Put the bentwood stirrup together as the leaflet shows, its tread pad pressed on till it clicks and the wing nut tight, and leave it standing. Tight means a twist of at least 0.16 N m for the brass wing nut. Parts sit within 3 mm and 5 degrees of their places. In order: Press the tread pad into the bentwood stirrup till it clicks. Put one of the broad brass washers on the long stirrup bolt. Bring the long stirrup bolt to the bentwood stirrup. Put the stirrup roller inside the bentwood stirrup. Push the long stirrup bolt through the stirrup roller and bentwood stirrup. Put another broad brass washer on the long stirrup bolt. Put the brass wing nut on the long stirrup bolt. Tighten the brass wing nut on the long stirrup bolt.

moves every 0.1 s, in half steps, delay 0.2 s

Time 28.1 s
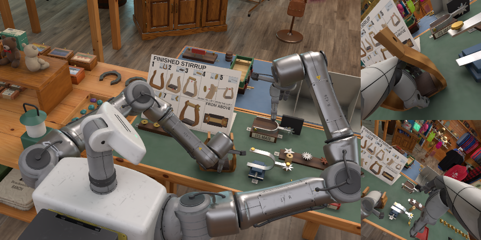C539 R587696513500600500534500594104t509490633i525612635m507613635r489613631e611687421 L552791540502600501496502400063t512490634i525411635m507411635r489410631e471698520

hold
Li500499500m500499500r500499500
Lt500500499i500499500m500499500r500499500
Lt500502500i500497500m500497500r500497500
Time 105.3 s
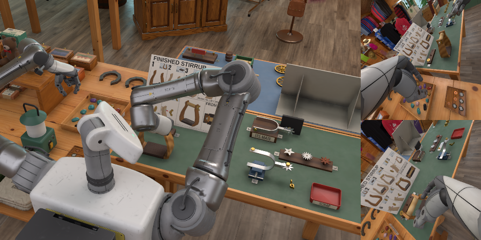C539 R486735541466552578590543510023t515523622i517577623m507547580r489543571e547654484 L399733578500600500410500457013t515470634i516428635m507453580r489456571e327704500

R488492505509480465500
R489494509509480467500
R489494511507478468500
R491496517503476468500
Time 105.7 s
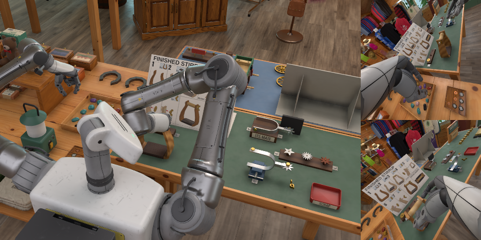C539 R484734543469556577595518526023t515523622i517578624m507547580r489543571e538651485 L399733578500600500410500457013t515470634i516428635m507453580r489456571e327704500

R490498523499474468500
R490500529494472471500
R491500535492472473500
R493500540490470475500e502494494
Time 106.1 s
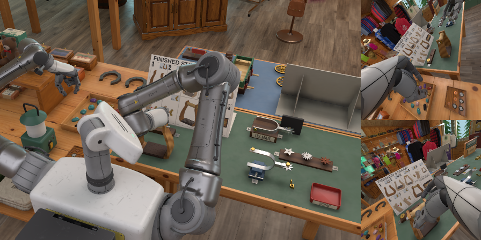C539 R481735547468564570590497543023t515523622i517578624m507547580r489543571e534648484 L399733578500600500410500457013t515470634i516428635m507453580r489456571e327704500

R493502542486470477500e504496496 Le502496502
R492502544484470479500e508500499
R492502546484470479500
R490502545486468479500
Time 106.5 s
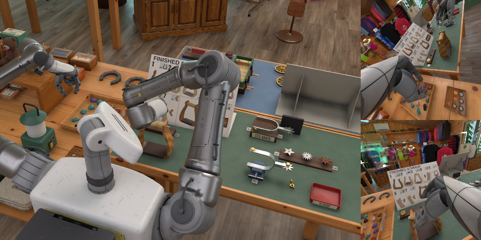C539 R479736556467575557578487562023t515523622i517578624m507547580r489543571e534647483 L399733578500600500410500457013t515470634i516428635m507453580r489456571e327703500

R490502545486468479500
R490502545484470479500
R490504545484470479500
R490504545484470479500
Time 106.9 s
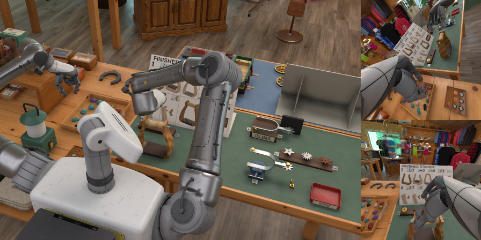C539 R477737566470586541560484578023t515523622i517578624m507547580r489543571e535649484 L399733578500600500410500457013t515470634i516428635m507453580r489456571e327703500

R490502545486468481500
R490502545486468481500
R488504545484470479500
R486506545484470479500
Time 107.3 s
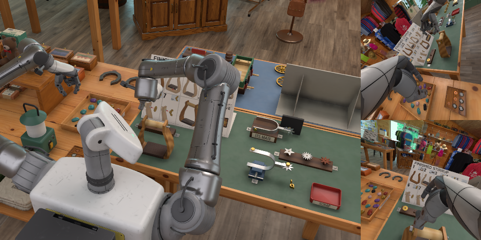C539 R475739575477594524539486591023t515523622i517578624m507547580r489543571e534654488 L399733578500600500410500457013t515470634i516428635m507453580r489456571e327703500

R486506545486470481500
R488512547486468481500
R490522549486470481500
R490550551488474481500
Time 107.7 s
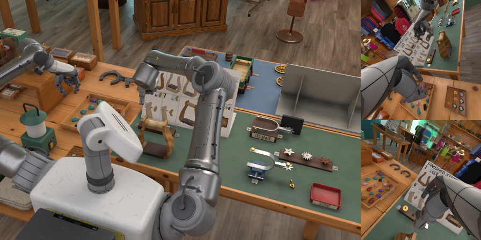C539 R472741584490599509516493598023t515523622i517578624m507547580r489543571e532665495 L399733578500600500410500457013t515470634i516428635m507453580r489456571e327703500

R492576553489478485500
R494598548495486492500
R499606538
R502592526
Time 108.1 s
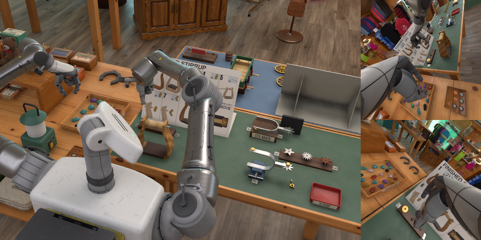C539 R471755595501600499500501600023t515523622i517578624m507547580r489543571e524685502 L399733578500600500410500457013t515470634i516428635m507453580r489456571e327703500

R502570518
R503538508
R502514500
hold
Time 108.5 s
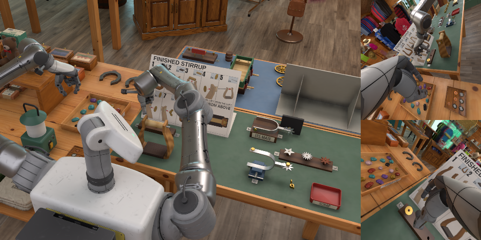C539 R471770600501600500500500600023t515523622i517578624m507547580r489543571e519698505 L399733578500600500410500457013t515470634i516428635m507453580r489456571e327703500

R500498496
hold
hold
R500518496
R500540496
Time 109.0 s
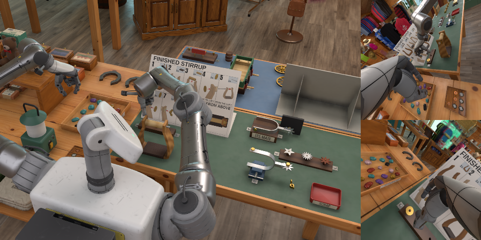C539 R471771600500600500500500600023t515523622i517578624m507547580r489543571e519698505 L399733578500600500410500457013t515470634i516428635m507453580r489456571e327703500

R501556494
R501556494
R500544496
R500534496500500500500
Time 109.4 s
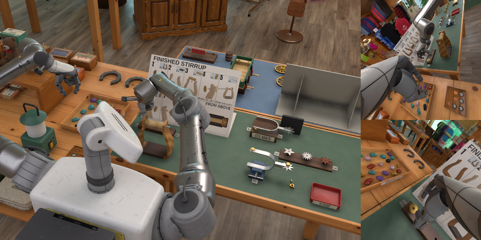C539 R471781600500600500500500600023t515523622i517578624m507547580r489543571e518705505 L399733578500600500410500457013t515470634i516428635m507453580r489456571e327703500

R500524496
R502522494
R502512494
hold
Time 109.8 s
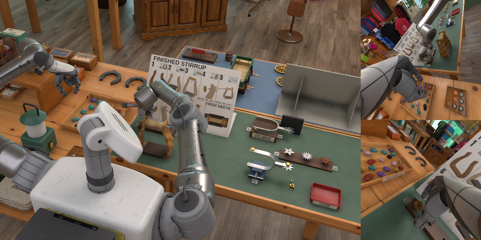C539 R471787600500600500500500600023t515523622i517578624m507547580r489543571e517709505 L399733578500600500410500457013t515470634i516428635m507453580r489456571e327703500

hold
Rt500502500i500498500
Rt501505500i500495500
Rt501505500i500495500
Rt501505500i501495500
Rt501505500i501495500
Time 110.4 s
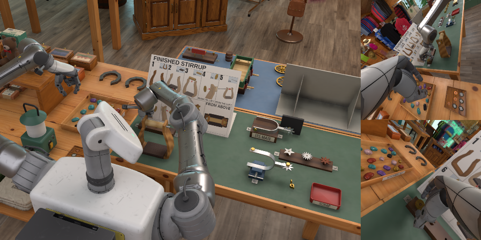C539 R471788600500600500500500600019t516526622i517575624m507547580r489543571e517710505 L399733578500600500410500457013t515470634i516428635m507453580r489456571e327703500

Rt501505500i501495500
Rt501505500i500495500
Rt500502499i500498499
Rt500504498i500495497m500500497r500500497
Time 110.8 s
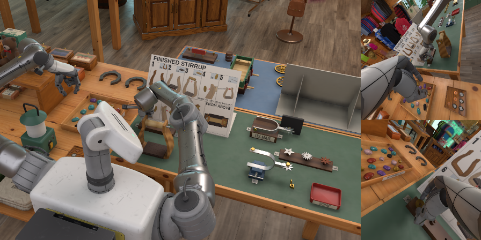C539 R471788600500600500500500600011t516531623i518570624m507547580r489543571e517710505 L399733578500600500410500457013t515470634i516428635m507453580r489456571e327703500

Rt500504498i501495497
Rt500505499i501494498m500500496r500500497
Rt500505499i501495499m500500497r500500497
Rt500505499m500500497r500500497
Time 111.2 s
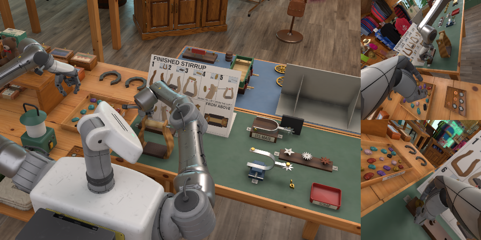C539 R471788600500600500500500600011t517531622i518569623m507547577r489543569e517710505 L399733578500600500410500457013t515470634i516428635m507453580r489456571e327703500

Rt500505499m500500497r500500497
Rt500505499m500500497r500500497
R500498496
R500492496t500505499m500500497r500501498
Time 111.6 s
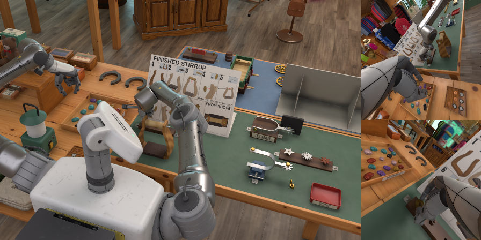C539 R471788600500600500500500600010t517531622i518569623m507547573r489543565e517710505 L399733578500600500410500457013t515470634i516428635m507453580r489456571e327703500

R500484496
R502474496
R502468496m500501499r500501499
R502460496
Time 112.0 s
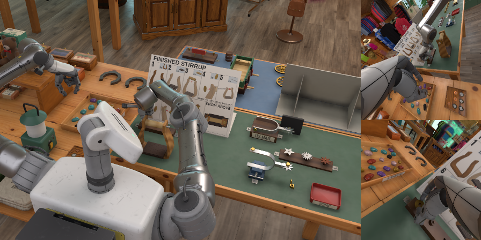C539 R471785600500600500500500600010t517532622i518569624m507547570r489544563e517708505 L399733578500600500410500457013t515470634i516428635m507453580r489456571e327703500

R502456496
R502468496
R501486494
hold
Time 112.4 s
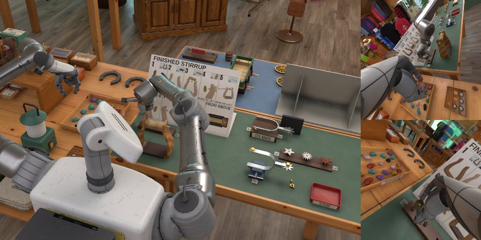C539 R471778600500600500500500600011t517532622i518569624m507548570r489545562e518703505 L399733578500600500410500457013t515470634i516428635m507453580r489456571e327703500

hold
hold
R504478494497506510500t501508498i501493498
R507456493494514520500t501510497i501491497m500500499r500501499
R511440491492522525500t500510497i501491496
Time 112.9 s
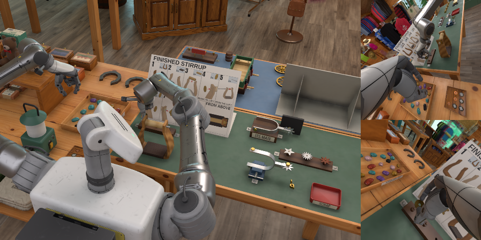C539 R470778600500600500500500600011t517532622i518569624m507548570r489545562e519702505 L399733578500600500410500457013t515470634i516428635m507453580r489456571e327703500

R509438489490524529500t501511497i502489496
R509434489489524531500t501511497m500500499r499501499
R509434489487524531500t501511497
R511434491490524529500t500510497i501489495
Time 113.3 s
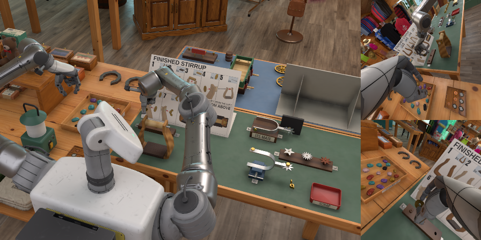C539 R471766599481598495515508599010t517532622i518569624m507548569r489546561e527697504 L399733578500600500410500457013t515470634i516428635m507453580r489456571e327703500

R509436489490524529500t501510497
R509438487489524531500t501510497
R513440483489524531500t501511496e533482493
R520448478490524529500t501511496e543484488
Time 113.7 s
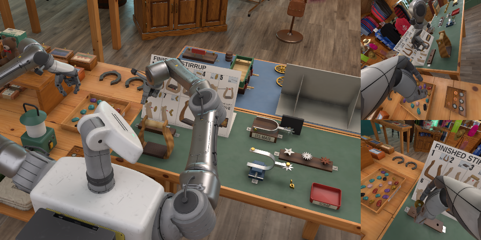C539 R472753597459591494529519594010t517532623i518569624m507548568r488547560e534692503 L399733578500600500410500457013t515470634i516428635m507453580r489456571e327703500

R525456470490524529500t501511496e551486486
R531470462487524531500t501511497e562490481
R538476457489524531500t501511497
R542484451489522531500t500511497
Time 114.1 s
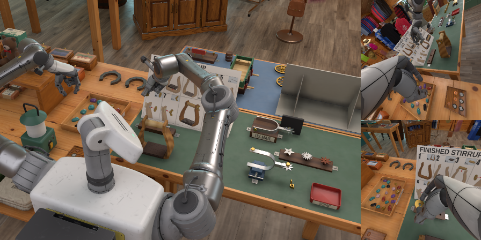C539 R475743593440580497539533586010t517532623i518569624m507548568r488547560e546687499 L399733578500600500410500457013t515470634i516428635m507453580r489456571e327703500

R545488446489522531500t501511496
R545490446487524531500t500511496
R545490444487524531500t500511496
R545492444488522529500t500511496
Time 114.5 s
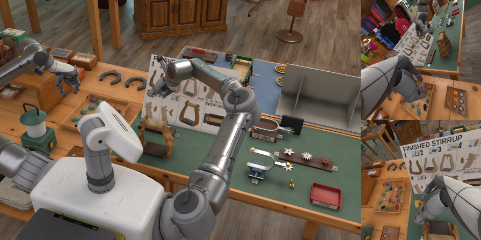C539 R482739584424565503544548576010t517532623i518569624m507548568r488547560e563685491 L399733578500600500410500457013t515470634i516428635m507453580r489456571e327703499

R545492444490522529500t500511496
R545492446489524531500t500511497
R545492446489524531500t500511497
R543496445489522531500t500511497
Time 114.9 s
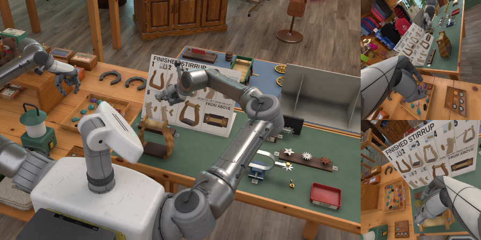C539 R491737573413548513545563563010t517532623i518569624m507548568r488547560e578685480 L399733578500600500410500457013t515470634i516428635m507453580r489456571e327703499

R541502447490522529500t500511496
R540510451488522529500t500511496
R538520455487522531500t500511496e544520454
R538530459489524531500t500511496e540528457
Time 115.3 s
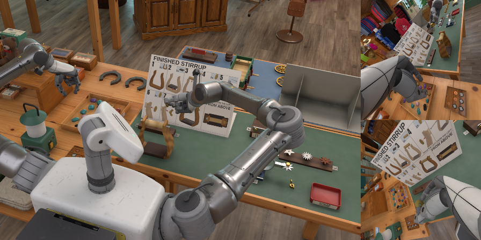C539 R499735564408530526539576551010t517532623i518569624m507548568r488547560e590687469 L399733578500600500410500457013t515470634i516428635m507453580r489456571e327703499

R535538461490524529500t500511496
R533544465490524529500t500511496
R531550468489524531500t500511497
R529554470490522529500t500511497
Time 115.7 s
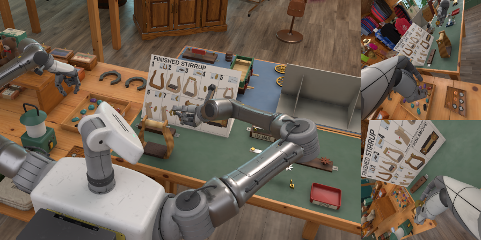C539 R506741556409513540529588538010t517532623i518569624m507548568r488547560e598692460 L399733578500600500410500457013t515470634i516428635m507453580r489456571e327703500

R522554472492522527500t500511497
R501546484494516520500t500511496
R478536498497508512500t500511496
R465528507t500511496
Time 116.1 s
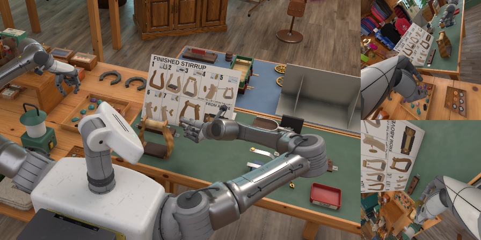C539 R512752552416498555516595528010t517532623i518569624m507548568r488547560e601700456 L399733578500600500410500457013t515470634i516428635m507453580r489456571e327703500

R467520509t500511496
R480510504t500511496
Rt500511496
Rt500511497
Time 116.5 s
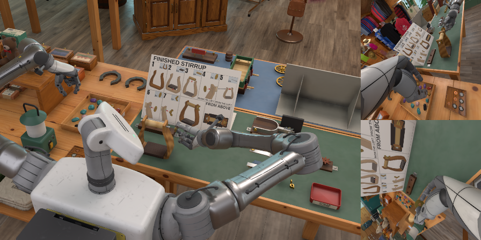C539 R505757554417496556514595527010t517532623i518569624m507548568r488547560e597699463 L399733578500600500410500457013t515470634i516428635m507453580r489456571e327703500

Rt500511497
Rt500511497
Rt500511496i502489495
Rt500511496
